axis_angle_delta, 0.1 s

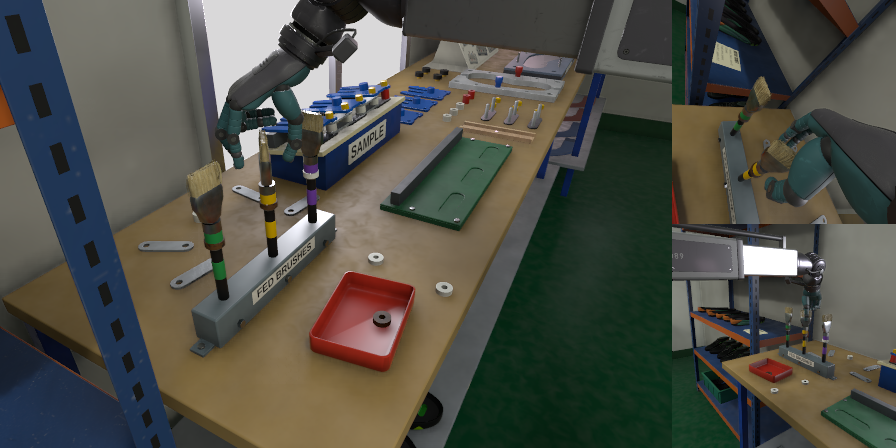R 762 60 216, 0 1 -100, 75 67 0, 52, tips 15 14 122, 23 81 123, 6 81 122, -9 31 78, -18 32 69. Camera 382 533 480, 42 -74 -53, -87 -49 0

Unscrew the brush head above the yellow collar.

position: 2.8 0.2 0.5; thumb: 0.0 0.0 0.0; index: 0.0 0.0 0.0; middle: 0.0 -0.1 0.0; ring: 0.0 0.0 0.0; little: 0.0 0.1 0.2
